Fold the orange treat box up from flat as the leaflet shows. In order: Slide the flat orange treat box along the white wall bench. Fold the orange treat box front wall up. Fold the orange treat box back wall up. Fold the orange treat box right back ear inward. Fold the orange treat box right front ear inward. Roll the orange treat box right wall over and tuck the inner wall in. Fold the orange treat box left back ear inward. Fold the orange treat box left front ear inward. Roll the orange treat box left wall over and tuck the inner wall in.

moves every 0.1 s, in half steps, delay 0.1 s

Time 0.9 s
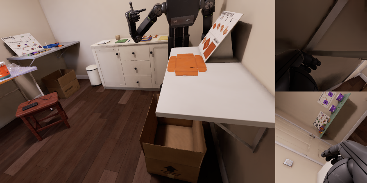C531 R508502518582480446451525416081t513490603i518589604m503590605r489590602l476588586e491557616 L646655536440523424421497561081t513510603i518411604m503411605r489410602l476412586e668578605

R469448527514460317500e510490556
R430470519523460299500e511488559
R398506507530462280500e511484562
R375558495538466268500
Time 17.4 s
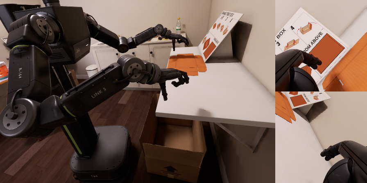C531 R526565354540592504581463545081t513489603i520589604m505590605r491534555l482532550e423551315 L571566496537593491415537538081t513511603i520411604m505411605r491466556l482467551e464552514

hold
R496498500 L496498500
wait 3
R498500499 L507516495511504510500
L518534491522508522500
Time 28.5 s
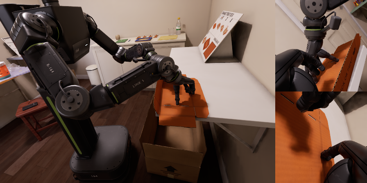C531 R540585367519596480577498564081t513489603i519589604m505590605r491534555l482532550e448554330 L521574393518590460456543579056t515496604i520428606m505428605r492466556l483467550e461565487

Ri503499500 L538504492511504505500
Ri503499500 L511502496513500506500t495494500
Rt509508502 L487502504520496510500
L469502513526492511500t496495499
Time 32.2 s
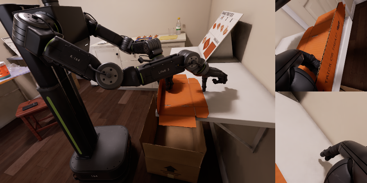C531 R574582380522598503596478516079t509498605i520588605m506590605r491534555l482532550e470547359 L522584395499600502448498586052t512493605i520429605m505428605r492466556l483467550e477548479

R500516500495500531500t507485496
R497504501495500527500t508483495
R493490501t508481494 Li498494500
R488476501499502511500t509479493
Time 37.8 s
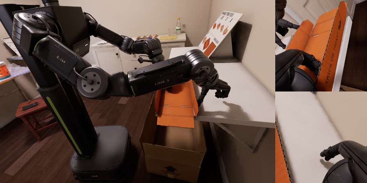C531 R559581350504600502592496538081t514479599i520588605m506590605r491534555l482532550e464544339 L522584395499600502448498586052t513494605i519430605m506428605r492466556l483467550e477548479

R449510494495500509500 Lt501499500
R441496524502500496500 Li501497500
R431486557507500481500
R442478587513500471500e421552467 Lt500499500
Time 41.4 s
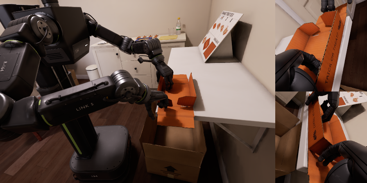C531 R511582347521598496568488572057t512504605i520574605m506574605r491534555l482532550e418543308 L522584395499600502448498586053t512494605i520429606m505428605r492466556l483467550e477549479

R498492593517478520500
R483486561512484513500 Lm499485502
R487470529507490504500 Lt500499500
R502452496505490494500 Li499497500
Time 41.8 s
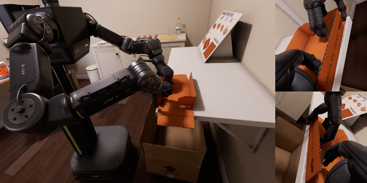C531 R513581363509599508560488579057t512504605i520574605m505574605r491534555l482532550e429548314 L522584395499600502448498586053t513494604i520429605m506428605r492466556l483467550e477549479

R515436465505488482500m501500500
R520440429504484475500
R513456395505484469500
R503480374505486471500t500504500i500495500m500495500e454482477
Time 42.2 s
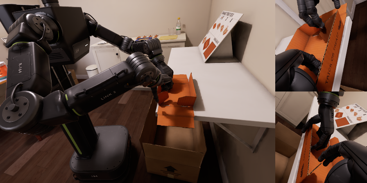C531 R514572360515598511554482582057t512504605i520574605m505574605r491534555l482532550e428545312 L522584395499600502448498586053t513494604i520429605m505428605r492466556l483467550e477549479

R494498369510490476500
R490520374513494484500t500504500m500495500 Li499496500m499485502
R485546383513498488500t500504500i500496500m500496500
R483574391513500491500t500504500
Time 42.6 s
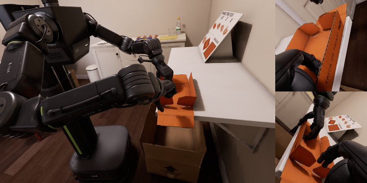C531 R514570340528594518545471584049t513508605i520570605m505569605r491534555l482532550e421543309 L522584395499600502448498586053t513494604i520429605m505428605r492466556l483467550e477549479

R483600400513500491500t500500499i500499500m500499500
R486596421512500495500t501509499i500495499m500495499r500500499l500501499
R491568451t500501500i500499500m500499500r500500501l501500500 Lt499499500
Rt500508500i500496500m500496500r500500499l501500499
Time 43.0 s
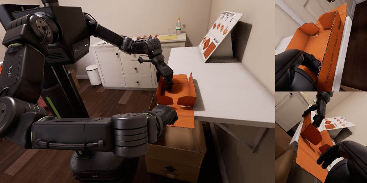C531 R512580326533591524543463582044t513510604i520567605m506567605r491534555l482532550e419548312 L522584395499600502448498586053t513493604i520428605m505428605r492466556l483467550e477549479

Rt499498500i500502500m500502500r500500501l501500500
Rt500498500m500502500
Li500496499
hold
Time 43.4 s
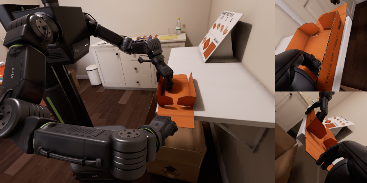C531 R510586321533591526542461582039t513514604i520566605m506566605r492534555l483533550e420549313 L522584395499600502448498586053t512493604i519428605m505428605r492466556l483467550e477549479

hold
Li500501500
R506504501 Li500503500
R509504500
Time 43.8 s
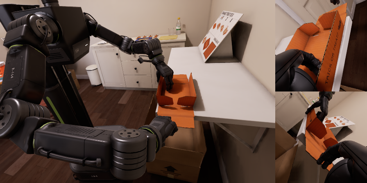C531 R510586321533591526543461582041t513512604i520567605m506567605r492534556l483533550e420549313 L522584394499600502448498586054t512493604i520425605m505428605r492466556l483467550e477549479

Lt501500500i500502500
R504504500
Li500501501
hold
hold
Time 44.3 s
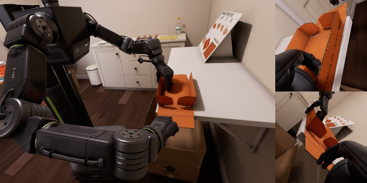C531 R511586321533591526543461582042t513512604i520567605m506567605r492534556l483533550e420550313 L522584394500600502448498586053t513493604i519428605m505428605r492466556l483467550e477549479

R496546498509502496500
R490590497519504489500 Li501500500
R491612504527504487500e517546542 Lt499500501
R497602514527504487500e528538541
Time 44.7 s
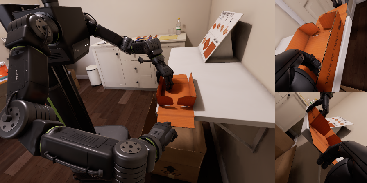C531 R510594321536588531542455579042t513512604i520567605m506567605r492534556l483533550e421552315 L522584394499600502448498586053t513493604i520428605m505428605r492466556l483467550e477549479

R504566531522502488500e521528533
R511526544516502490500e506522523
R517480556510500494500 Lt500498500
R520442562506498496500
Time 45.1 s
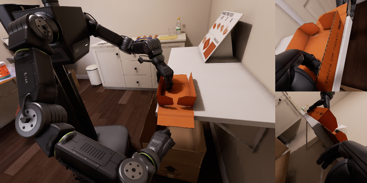C531 R511604325542581540540444572042t513512604i520567605m506567605r492534556l483533550e424558321 L522584394499600502448498586054t512494605i520428605m506428605r492466556l483467550e477548479

R525414566505494498500 L503524504504508504500t500498499m498485502
R530398569505490498500 L504524504504516504500
R536396572505488498500 L508524506504522504500
R539400573508486497500 L508524506504522504500i501501500
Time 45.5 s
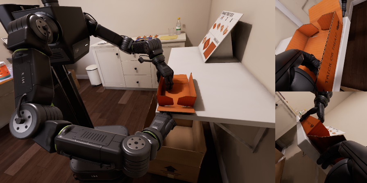C531 R515590336542579544537441572041t513512604i520567605m506566605r492534556l483533550e421558320 L522584395500600502453498588052t513492604i520428605m505428605r492466556l483467550e477548479

R542408573511484496500 L506524505504516504500
R543418571512484495500e546492507 Lt500501500m499484502
R540440572511486496500e547496513
R537464573506486496500e545500518 L503524504506502505500t499501500
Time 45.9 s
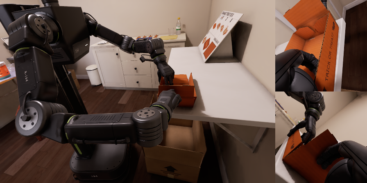C531 R521576348540576551529437571041t513512604i520566605m506566605r492534556l483533550e426556320 L523584395500600502460498592052t513493604i521427605m505429605r492466556l483467550e478547479

R529488566497490501500
R524504559487492504500i501508502 Li500502500m499483502
R517514547473496509500i501509502 Lt498500500
R512518533462498512500i501508501 Lt497499500i499502501m500484502
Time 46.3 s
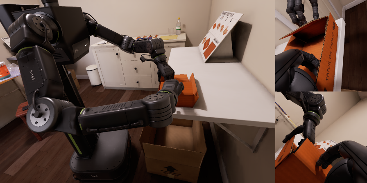C531 R525573357537576553526437573040t513512604i519563605m506567605r492534556l483533550e433556322 L523584395500600502460498592054t514494604i521427605m504428605r492466556l483467550e478547479

R510520521457500514500
R507520513454500515500t500503500i500498500m500498500 Lt496498500m501484502
R505520507459502515500t500505500m500496501 Li499502500
R506524505464500513500t500505500m500496501 Lt496498500
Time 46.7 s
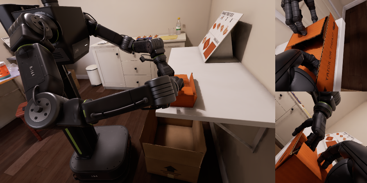C531 R526574361531588536528455585043t513513604i520571605m505567604r492534556l483533550e436552320 L523584395500600502460498592054t514494604i520427606m504427605r492466556l483467550e478547479

R509528505470500510500t500504500i500495500 Lm502485501
R511532501476498508500t500504500m500496501 Li499503500
R511536496477498506500 Lm503486502
R511540492474498507500t500503500i500495500m500496501 Lt497499500m503487502
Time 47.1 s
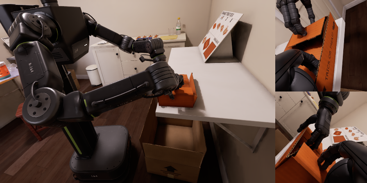C531 R526573361528593523530469590037t513518604i519570605m505565604r492534556l483533550e438548318 L522584395500600502460498592054t513493604i520427606m504426605r492466556l483467550e478547479

R511546492466496510500t500503500 Lm504488502
R510552489461496511500t500503500
R509556487461496511500t500503500m500496501 Li501502500m504490502
R510560485465498512500t499503500 Lt498500500i501501499
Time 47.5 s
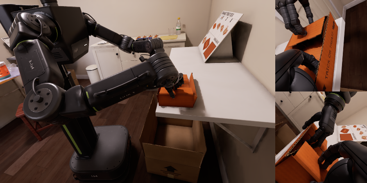C531 R526573361526596512528480594035t513521604i519571604m505566604r492534556l483533550e441546318 L522584396500600503460498591053t512492605i519429606m505424606r492466556l483467550e478547479

R512510495501500503500t499493500i501490502m500497501 L510508494501500503500t498501500i501499500m504492502
Ri501488502m500496501 Li500498500m504494501
Ri501486502m501495501 Lt499501500i500498500m503494501
Ri500486501 Li500499500m502494501
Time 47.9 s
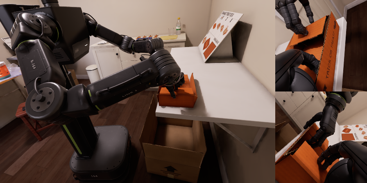C531 R527572360525596511527482595037t512517604i521570605m505564605r492534556l483533550e442545318 L524584395501600502459499591055t512494605i520429605m507425606r492466556l483467550e478547479

Ri499486500m500499500 Lm501495501
R499512497496502500500t501496500i499489499m500504500 L500510500m501496501
R497512492510506498500i499489499 L500516500504502504500t500498500m500497501
R494512486524510497500 L501522498506502505500m500498501
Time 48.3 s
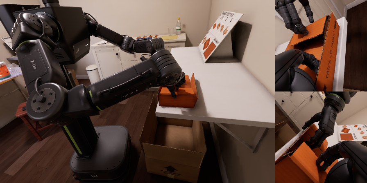C531 R527572360525596512528481594039t512514604i521568606m505564606r492534556l483533550e442545318 L524584395501600502459498591056t512494605i520428605m507424606r492466556l483467550e478547479

R493510483534510495500t500499500i499489498 L498526499507500508500m500499501
R492506480538508490500 L498530499507500508500m499499501
R495504479539504489500i499492498 Lm499500501
R496504480540502487500i499496499 L499530502
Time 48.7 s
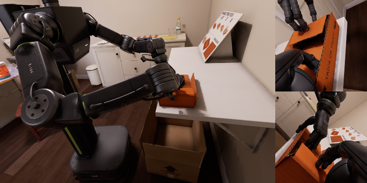C531 R526573359529592527531464588038t513512604i520560605m506566606r492534556l483533550e437548318 L524584395499600502459497591055t512494604i520429605m506425605r492466556l483467550e478547478

R496504480539502486500i499500500 Lt500498500m500500502
R498504481536502487500i500502500 Li501498500
R498504486527502491500i500504500 L500530504509506505500m499500502
R500502491516500495500i501504500 L502530505509510505500t501498500i501497501
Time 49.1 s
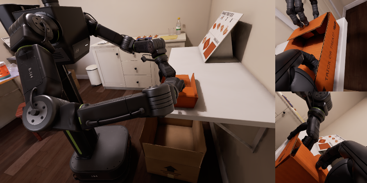C531 R525572357536582545528445578038t513512604i519560605m506566606r492534556l483533550e433553320 L524584394499600502460498591052t512493604i520430605m506426604r492466556l483467550e478547478

Ri501504501 L504530506509520505500i501496501m499500503
Ri501504501 L505530507507524504500m499500503
Ri500504501 L505530507507522504500t500499500i501495501
Lt498499500
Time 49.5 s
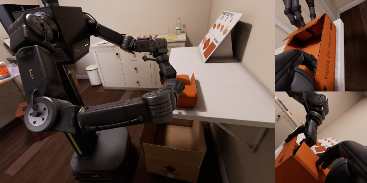C531 R525572356537579549527440576041t513512604i520565605m506566606r492534556l483533550e433555321 L525584394499600503469497595051t515493605i519430605m505428605r492466556l483467550e479546477

Ri500502500 Li502495500
Lt495499500
Lt494500500i502494500
Lt493500499i502494500
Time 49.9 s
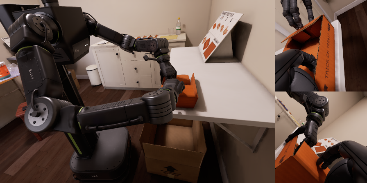C531 R525572356537579549527440576042t513512604i520567606m506566606r492534556l483533550e433555321 L525584395500600502472498596051t517493605i519429605m505428605r492466556l483467550e479545477

Li502494500
Lt492499499
Lt491499500i503494500
R503504504 Li503493500
Ri500499500 Lt490499500
L501530507t490499499m500498502
Lt489499499
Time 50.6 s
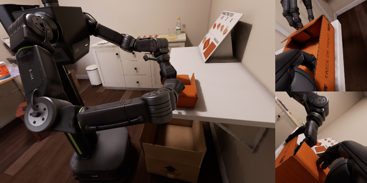C531 R525572356537579549527440576042t513512604i520567605m506566606r492534556l483533550e433555321 L525584395500600502472498596053t516493605i520428605m505428605r492466556l483467550e479545477

hold
Lt489499499
Lt488499499m500498503
R505506503496500503500 Li501495500
R507514508488500505500 Lt487499499
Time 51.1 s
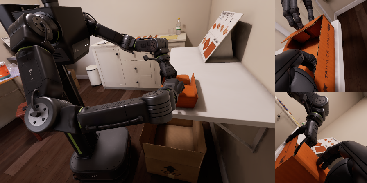C531 R525572356537579549527440576042t513512604i520567605m506566606r492534556l483533550e433555321 L525584395500600502472498596053t515493604i520428605m505428605r492466556l483467550e479545477

R508518511479500510500 Lm501498503
R508520511471502512500 Lt487499499
R508518511467502512500i500499499
R506518510464500513500
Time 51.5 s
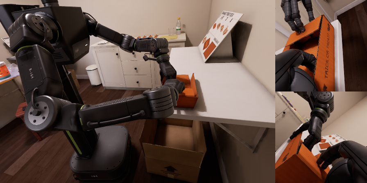C531 R526574357534584542529448580042t513512604i520567605m506566606r492534556l483533550e434553320 L525584395500600503472498596053t514493605i520427605m505428605r492466556l483467550e479545477

R507516508464500513500t500505500i501500500m500499500 Lt486499498
R506516505467500512500i500501501
R507512504473500509500t500505500
R509508500479498507500t500504500 Lm502498503
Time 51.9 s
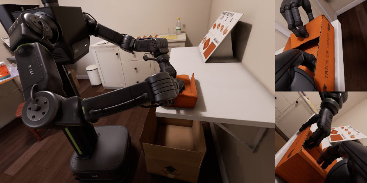C531 R526577358528593525533466588039t513515604i520567605m506567606r492534556l483533550e436550318 L525584395500600503472498596053t514494605i520427605m505428605r492466556l483467550e479545477

R509508500479498505500t500504500m500499500 Lt486498498i500496500
R510512498478496504500t500504500m500499500 L502530505508502506500t485498498
R508514497475496505500t500504500
R508518497470494507500t500503500m500499500
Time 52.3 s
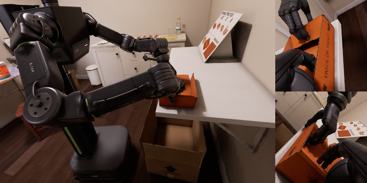C531 R526577358525596514532478592035t513520605i520568606m506568605r492534556l483533550e439547318 L525584395500600502472498596053t514493604i520427605m505427605r492466556l483467550e479545477

R506520496470496507500t500504500i500499500m500499500 Li500497499m503499502
R504522496474496507500i500499500m499500500
R504524493t500503500i500499500 Lt485499498m503500503
R503526490t500506498i500495500m500496500 Li500499500m503500503
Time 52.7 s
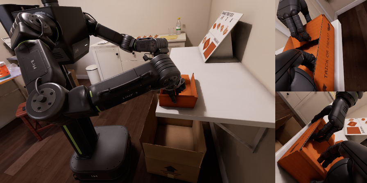C531 R527578358523597501530492595034t513523605i520570605m506570605r492534556l483533550e442545318 L525584395499600503471497596054t513493604i520426605m505427605r492466556l483467550e479545477

Rr500500499l500500499
R505524491494500504500r500500498 Li500503501
R504520493
R504518493l500500499e502494496 Li500504501m504501504
